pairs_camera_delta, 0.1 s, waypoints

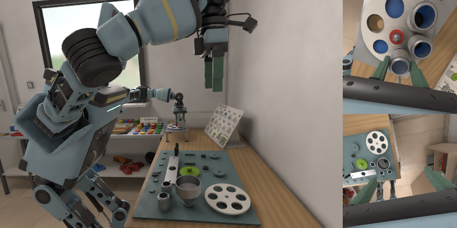R 105 -74 435, 5 98 21, -5 21 -98, 110. L 74 63 1420, 5 98 21, 99 -7 11, 46. Base. Camera 517, -4 -98 -21

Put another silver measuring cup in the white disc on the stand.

R: position x=-1 y=-1 z=+0 rotation rx=+0.1 ry=+0.0 rz=+0.2 | L: position x=+0 y=+6 z=+1 rotation rx=+0.1 ry=+0.4 rz=+0.2 grip=-11 | base forward=+0 left=+0 turn_left=+0.0
